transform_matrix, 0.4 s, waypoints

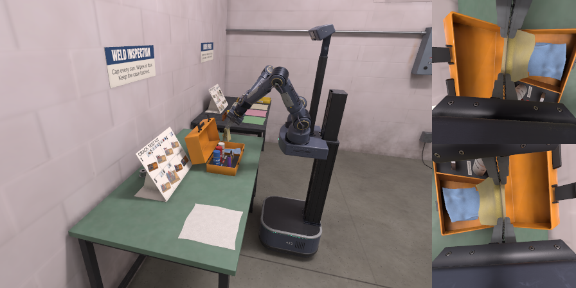R 543 72 226, 50 37 -78, 84 1 54, 2. L 542 161 226, 54 -10 -83, -84 -1 -55, 2. Base. Camera 215 1754 804, 23 -89 -40, -97 -26 2
right matrix: -0.209 0.840 0.501 0.543 0.927 0.007 0.375 0.072 0.311 0.542 -0.780 0.226; gripper: 0.002
left matrix: -0.049 -0.838 0.543 0.542 -0.995 -0.006 -0.100 0.161 0.087 -0.545 -0.834 0.226; gripper: 0.002
base: 0.000 0.000 0.000

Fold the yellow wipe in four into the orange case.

right matrix: -0.249 0.761 0.599 0.581 0.926 0.005 0.378 0.085 0.285 0.648 -0.706 0.216; gripper: 0.003
left matrix: -0.061 -0.760 0.647 0.580 -0.995 -0.003 -0.097 0.174 0.076 -0.650 -0.756 0.216; gripper: 0.003
